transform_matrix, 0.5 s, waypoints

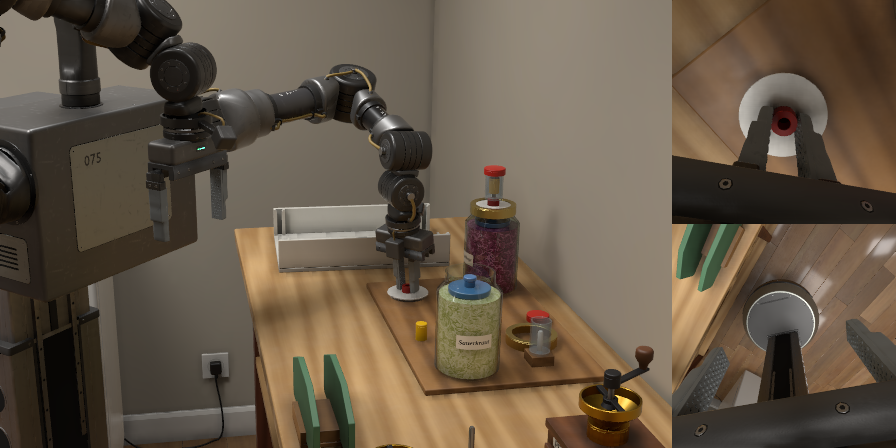R 371 -109 347, 0 0 -100, 0 -100 0, 110. L 355 549 37, 1 14 -99, 100 -8 0, 22. Base. Camera 1270 -1117 764, -52 80 -30, 84 55 0
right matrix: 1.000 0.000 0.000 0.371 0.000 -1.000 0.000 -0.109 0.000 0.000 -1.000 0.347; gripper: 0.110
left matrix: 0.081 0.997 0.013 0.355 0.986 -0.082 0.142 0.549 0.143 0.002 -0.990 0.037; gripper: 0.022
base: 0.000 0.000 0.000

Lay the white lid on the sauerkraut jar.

left matrix: 0.118 0.993 0.020 0.372 0.983 -0.120 0.141 0.530 0.142 0.003 -0.990 0.069; gripper: 0.016
